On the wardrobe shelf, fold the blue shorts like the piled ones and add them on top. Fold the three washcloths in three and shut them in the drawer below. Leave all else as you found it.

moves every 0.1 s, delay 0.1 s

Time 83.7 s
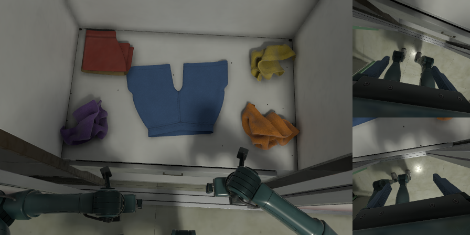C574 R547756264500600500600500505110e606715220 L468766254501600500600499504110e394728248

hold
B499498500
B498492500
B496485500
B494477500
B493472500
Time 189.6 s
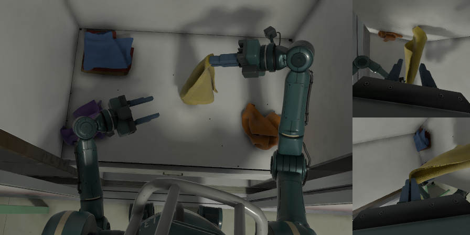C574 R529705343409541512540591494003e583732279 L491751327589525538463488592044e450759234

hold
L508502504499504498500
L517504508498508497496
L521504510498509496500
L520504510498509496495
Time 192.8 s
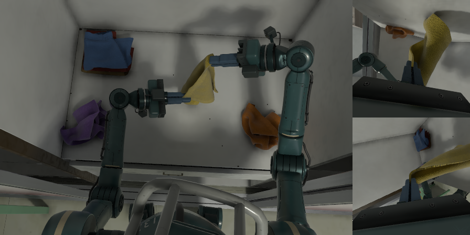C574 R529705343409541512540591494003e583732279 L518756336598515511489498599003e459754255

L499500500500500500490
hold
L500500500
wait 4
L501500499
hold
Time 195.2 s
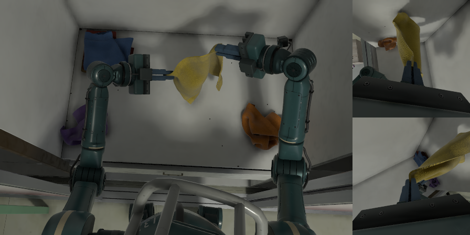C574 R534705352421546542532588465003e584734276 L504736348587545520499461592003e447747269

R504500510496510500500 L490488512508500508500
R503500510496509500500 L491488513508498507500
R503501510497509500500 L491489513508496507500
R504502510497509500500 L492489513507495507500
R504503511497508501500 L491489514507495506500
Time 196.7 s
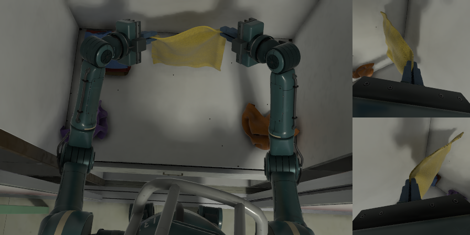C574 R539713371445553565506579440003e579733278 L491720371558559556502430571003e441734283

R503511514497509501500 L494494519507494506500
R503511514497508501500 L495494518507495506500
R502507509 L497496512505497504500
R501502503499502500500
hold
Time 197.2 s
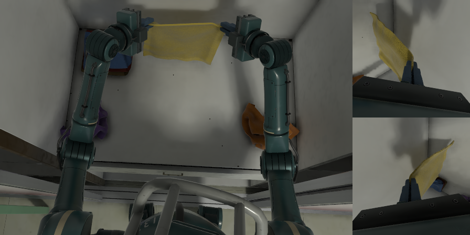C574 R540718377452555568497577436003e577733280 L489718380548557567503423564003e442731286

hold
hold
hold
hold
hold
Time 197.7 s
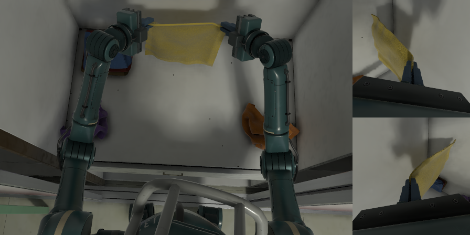C574 R540718377453556568497577436003e577732280 L489717380548557567502423564003e442731286

hold
hold
hold
hold
hold
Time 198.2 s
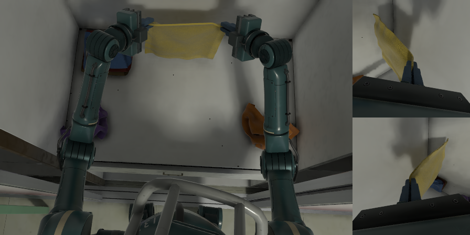C574 R540718377453556568497577436003e577732280 L489718379548557567502423564003e442731286

hold
hold
hold
hold
hold
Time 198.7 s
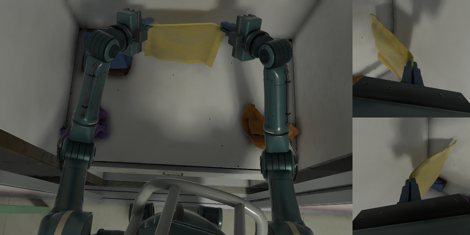C574 R540718377453556568497577436003e577732280 L489718379548557567502423564003e442731286

hold
hold
hold
hold
hold
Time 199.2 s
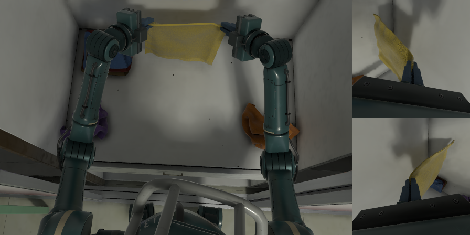C574 R540718377453556568497577436003e577732280 L489718379548557567502423564003e442731286

hold
hold
hold
hold
hold
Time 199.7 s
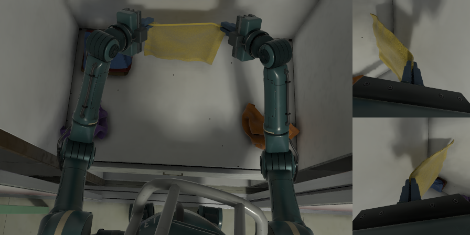C574 R540718377453556568497577436003e577732280 L489718379548557567502423564003e442731286

hold
hold
hold
hold
hold
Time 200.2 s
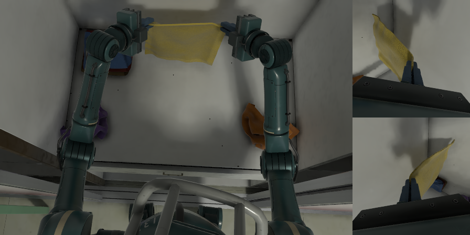C574 R540718377453556568497577436003e577732280 L489718379548557567502423564003e442731286

hold
hold
hold
hold
hold
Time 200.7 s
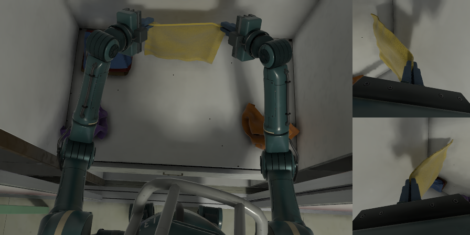C574 R540718377453556568497577436003e577732280 L489718379548557567502423564003e442731286

hold
hold
hold
hold
hold
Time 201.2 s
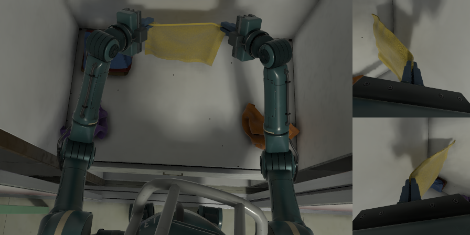C574 R540718377453556568497577436003e577732280 L489718379548557567502423564003e442731286

hold
hold
hold
hold
hold
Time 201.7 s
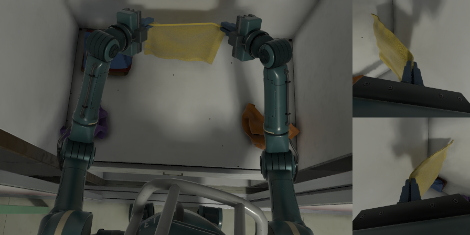C574 R540718377453556568497577436003e577732280 L489718379548557567502423564003e442731286

hold
hold
hold
hold
hold
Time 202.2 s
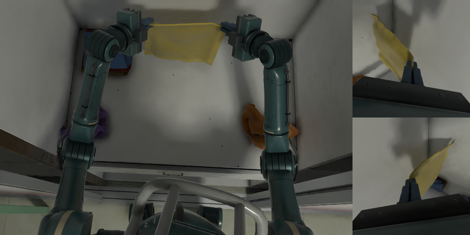C574 R540718377453556568497577436003e577732280 L489718379548557567502423564003e442731286

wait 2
R500504498 L500504497
R500507495 L500507495
R500509493 L499509494
R500509493 L499509493
R500509493 L500509492
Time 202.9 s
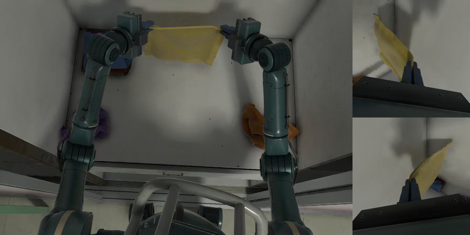C574 R540720376453556568497577436003e577734278 L489720378548557567502423564003e442733284

R500510492 L500509492
R500510491 L500510492
R500511491 L499510491
R500511491 L499511490
R500511490 L500511490
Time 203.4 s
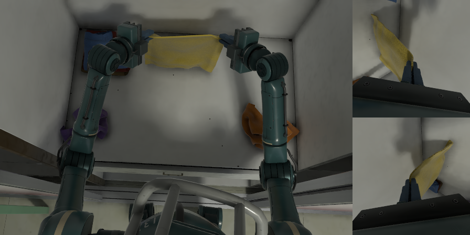C574 R540725371453556568497577436003e577739273 L489725374548557567502423564003e440737280

R499512488 L500512489
R499512488 L500513487
R499513487 L499512486500501500500
R500513486 L499512486
R500514485 L499513486
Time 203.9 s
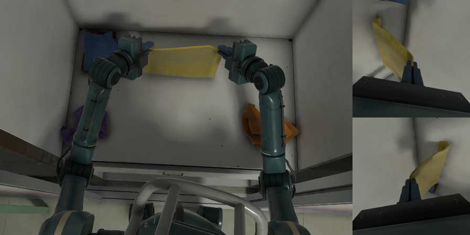C574 R540731365453556568497577436003e578744267 L489731367548557567503423564003e439743273

R500514485 L500514485
R499513484 L500514484
R499513484 L499514484
R499514484 L499513484
R499514484 L499513484
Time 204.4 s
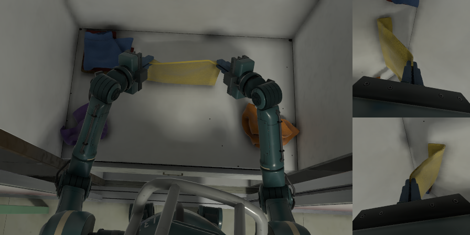C574 R539739357453556568497577436003e578750258 L488739359548557566503423564003e437748265

R500514484 L499514484
R500514484 L499514484
R499513485499500500500 L500513485499500499500
R499512485 L500513485
R499513484498500500500 L499513484499500500500
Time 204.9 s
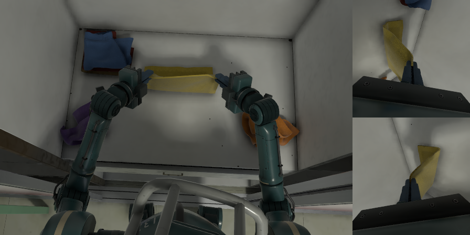C574 R539746349453556568497576435003e579754248 L488746351548558566503424565003e435752255

R500513484 L499513484
R500514483 L500513484499500500500
R499514483499500500500e505504482 L500513483498500500500
R499513484498500500500 L499513483
R499513484 L499513483499500500500
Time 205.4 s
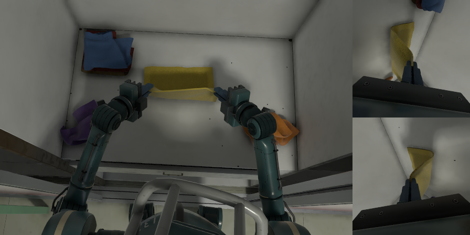C574 R539753340453557567497575434003e580757238 L488753343548559565502425566003e434755246

R499513483498500500500 L499513484499500500500
R499513483 L499512484498500500500e494501484
R500512484498500500500 L500512484e493501484
R500512484 L500512484499500500500
R499511484498500500500 L499512484499500500500
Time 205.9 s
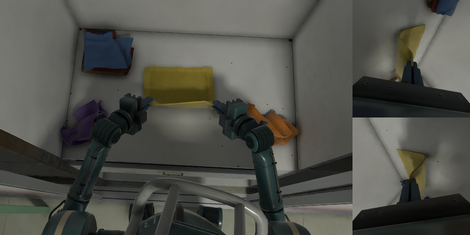C574 R538760332453559565497573432003e581758229 L487760334548561563502427568003e431757237

R499511484 L499510484498500500500
R499511485498500500500 L499510485
R499510485 L499510485498500500500
R499510485498500501500 L499510485
R499509485498500501500 L499509486498500500500
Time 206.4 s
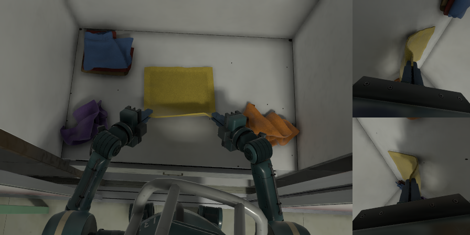C574 R538765324453561564497571430003e581759220 L487765326548563562502429570003e430757228

R500509486498500500500 L500509486498501500500
R500509486497500500500 L500509485498501500500
R499509486 L500509485498500500500
R499508485498500500500 L499508486498500501500
R499507486498500500500 L500507486498500500500
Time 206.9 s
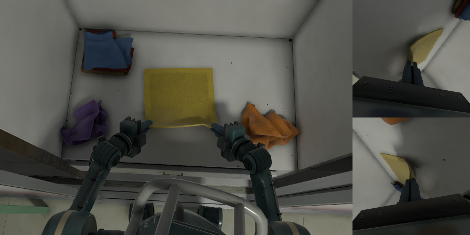C574 R537770316452563561496569427003e582758212 L487770318548565559503431572003e429756220

R499507487498500500500 L499507488498500500500
R500505492 L499505492
hold
hold
R500500500
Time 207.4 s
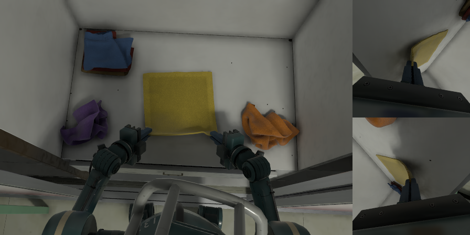C574 R537773311452564560496567426003e582757207 L486773313548566558503433574003e428756216

R500500501499500500500 L500500501499500500500
R500498506496499500500 L500498503496499500500
R499496512493498500500 L499496506493497500500
R499495515491497500500 L499496508492497500500
R499496514491497500500 L499496508491497500500
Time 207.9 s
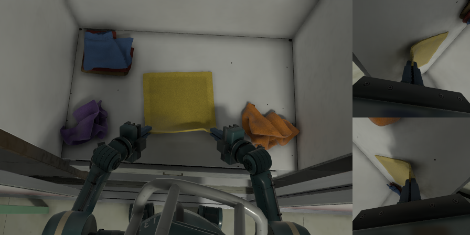C574 R537772314451568555498562422003e582758213 L486772315546570555501438578003e429757219

R500496513492497500500 L499497508491497500500
R500497513492497500500 L499497508491497500500
R499498514492497500500 L499498509492497500500
R499499513491498500500 L499499510491497500500
R499500513489499500500 L499500510489498500500
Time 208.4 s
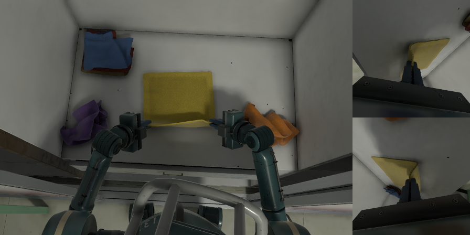C574 R536771321448575541503550413003e582758229 L486771319544577546497451587003e433758230

R499501513487499500500 L499501510487499500500
R499502513486500499500 L499502512486499500500
R500503512485500499500 L499502513486500500500
R500503512485500499500 L499503512486500499500
R499503511486500500500 L499504512485500499500
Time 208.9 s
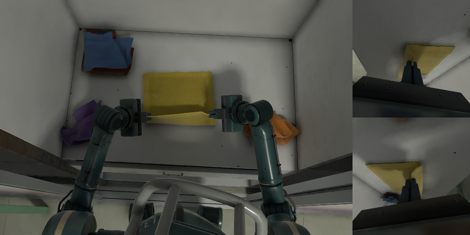C574 R536772328449583521505527404003e580755246 L485771325544586527495473596003e437757245

R499503510486500500500 L499504512485500500500
R500504510486500499500 L499503511486500500500e504489528
R500504510488500499500 L499504510488500500500
R499504509490500499500 L498505509490500500500
R500505508491500500500 L499505508491500499500
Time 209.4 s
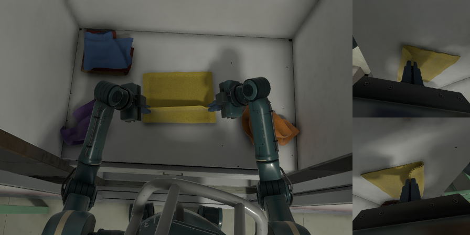C574 R536774334450586500505503400003e577748261 L485774331545589505495497600003e441752260

R500505507491500500500 L499505508491499499500
R500506508491500499500 L500506508491499500500
R499506508491500499500 L500506508491500500500
R500507507491500499500 L499507507491500500500
R499507506491500500500 L499507507491500500500
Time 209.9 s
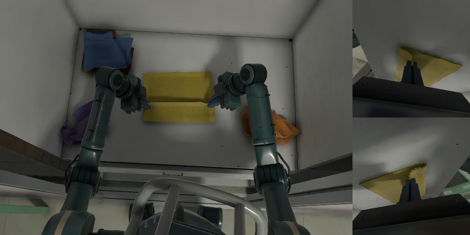C574 R536777338450586486505487401003e574742271 L485777335546588490495514599003e443747268

R499508505491500500500 L499508506491500500500
R500507504492500499500 L500507505492500500500
R500504503495500499500 L500505503495500500500
R500501501
hold
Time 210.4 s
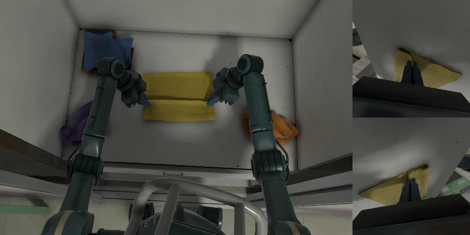C574 R535780341451584475505474404003e571734279 L485780338546586479495526596003e446742276

hold
hold
R500501501501500500500 L499501500501500500500
R500502501502500500500 L499502501503500500500
R500503501503500500500 L500502502503500500500
R500503501504500500510 L500502502503500500510
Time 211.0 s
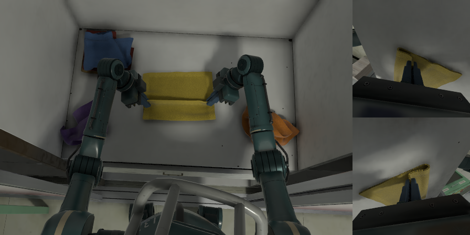C574 R535780341451584477505476403003e571735278 L485781338546587481495524597003e446742275

R500502503504500500507 L500501503504500501506
R500501505504500499513 L500501505504500502507
R500500506504500498500 L500501506503500502500
R500500506504500498510 L500500506503501501514
R499501506503500499500 L500500506504501502500
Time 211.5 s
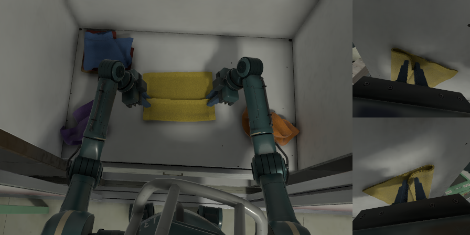C574 R536781343452586483505483402017e572736277 L485781340544589487494518598017e445743274

R499501506503500499509 L499500506504500502509
R499500506504500498500 L499501506503500502500
R500500506504499498500 L500501505503500502500
L501500503
L500500501501500500500
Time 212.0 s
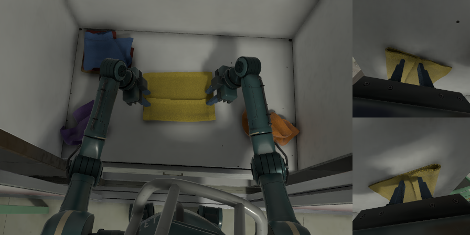C574 R535781346455588488505489401034e571736277 L484781343541591492495511599034e445742275

hold
hold
hold
R500493501502500497503 L501493501502500502503
R499486503504500495505 L501486502504500504505
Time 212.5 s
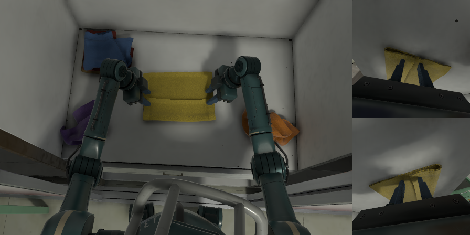C574 R535781346455588488505490401034e571736277 L484781344541591493495510599034e445743275

R499483505505500493500 L501483504504501505500
R499484506505500493503 L501484506504501505503
R498484508505500493500 L501484508505500505500
R498484509505499493500 L501484508504500505500
R499485511503499494500 L501484510502500505500
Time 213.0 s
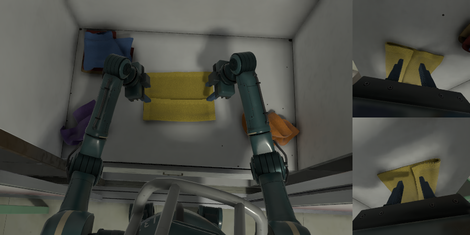C574 R535773348465594496504497400042e571735278 L485773346533594499495502600042e446741276

R499486513501500495504 L500485513501500505504
R499485516500500495500 L499486516500500505500
R498485518500500495500 L499486519500500505500
R498486521501500496500 L500486522500500505500
R499487523501500496504 L499486525500500505504
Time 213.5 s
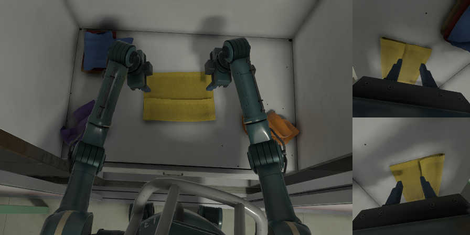C574 R534765356475597498505500400046e567727285 L485765353525597501495500600046e448734284

R498486525500500495500 L498486527500500505500
R498487525500500495500 L498487527500500504500
R499492516 L499492517
hold
hold
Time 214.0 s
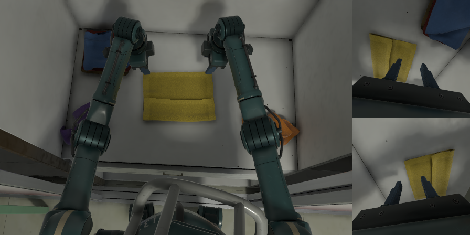C574 R533759367482598499505500400050e560708294 L484759366518598500495501600050e454719294

R500500500 L500500500
hold
R500505500e502505500 L500504500e498503501
R500512500e502512500 L500512500e498511501
R500520500e500519500 L500521500e499519500
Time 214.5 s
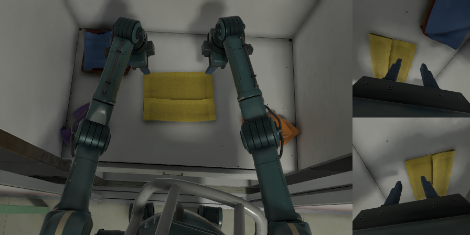C574 R533760367482598499505500400050e560709294 L484760365518598501495500600050e453720294

R500526500e499521500 L500526500e501522500
R500526500e499521500 L500525500e501521500
R500523500e500521500 L500522500e501521500
R500520500e500521500 L500520500e500520500
R500518500e500520500 L500519500e500520500
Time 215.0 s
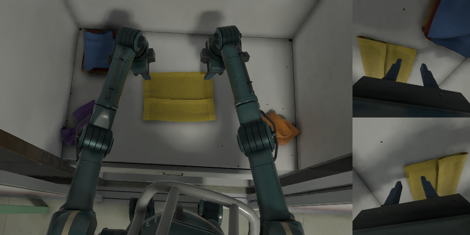C574 R533773367482598499505500400050e560719294 L484773366518598501495500600050e453731294

R500519500e500520500 L500519500e500519501
R500516500e501520500 L500516500e500519501
R500510500e501515500 L500509500e500514501
Re501506500 Le500506501
hold
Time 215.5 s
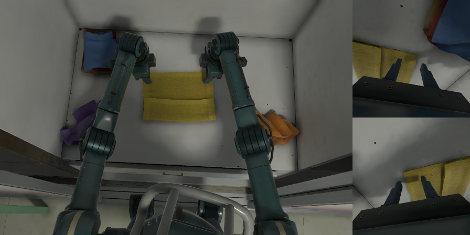C574 R533781367482598499505500400050e560729294 L484780366518598501495500600050e453740294

hold
hold
R500504500 L500505500
R501507499 L500508500499500501500
R501508499499499499500 L500510499
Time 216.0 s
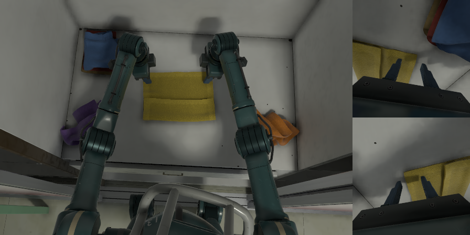C574 R533781367482598499505500400050e560729294 L484781366518598501495500600050e453741294

R501508499 L500509499
R500507500 L500509499
R501508500499500500500 L500508500499500500500
R501505500 L501505500
R500504499500500500494 L500503500500500500494
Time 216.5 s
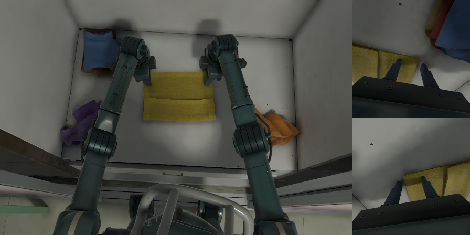C574 R533784367483598497505498400050e559728295 L484785365517599499495502600050e454741294

R501504498 L500503499
R501504497500500500489 L500502497500500500488
R501504497 L500502497
R500504498500500500494 L500503497500500500494
R501504497 L500502497
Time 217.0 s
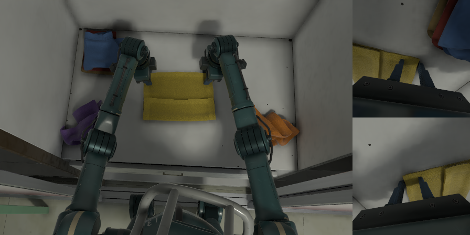C574 R534784366483598497506498400034e560730294 L485785364517599499495502600034e454742294

R501504497500500500494 L500503497500500500494
R501504496 L500503496
R501504497500501500494 L500503496500500500494
R501504496 L500503496
R501505496500500500494 L500503497500500500494
